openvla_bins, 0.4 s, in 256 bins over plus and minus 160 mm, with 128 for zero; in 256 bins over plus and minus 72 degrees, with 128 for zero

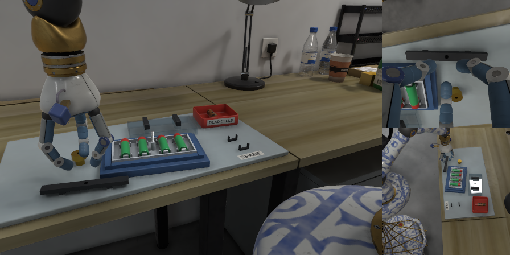R -191 51 481, -1 91 42, -96 -12 25, 33, tips 0 -24 147, 21 12 147, -21 12 146. Base. Camera 326, 1 -91 -41

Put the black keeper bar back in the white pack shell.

128 128 128 128 128 128 38 128 138 128 119 123 128 122 131 128 128 128 128
